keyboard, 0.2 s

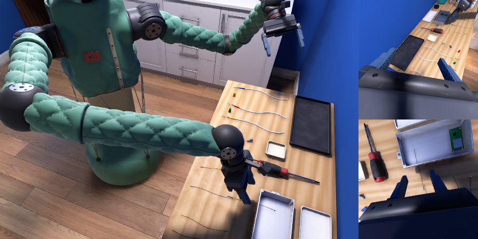R 194 689 352, 41 90 -17, -37 -1 -93, 57. L 394 530 849, 14 50 -85, -96 26 0, 110. Camera 758, -1 73 68, 100 1 0

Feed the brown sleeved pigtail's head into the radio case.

R> a18 r25 w7 l2 z31
